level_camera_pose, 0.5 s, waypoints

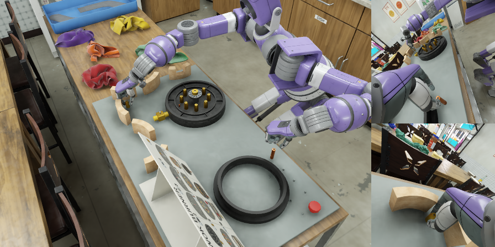R -302 925 1013, 0 100 0, -100 0 4, 4, tips 15 34 124, 15 61 125, 6 45 63, -10 43 55. L 289 871 711, 0 100 0, 82 0 -58, 14, tips 15 -26 124, 15 -68 125, 6 -43 74, -10 -40 66. Base. Camera 967, -3 73 69, 100 4 0
R424731503500600500400500504004t500500500i500500500m500500500r500500500 L572718428500600500582500442014t500500500i500500500m500500500r500500500 B500500500

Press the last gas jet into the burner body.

R434713505500600500400500494000t503521492i503480492r500499500
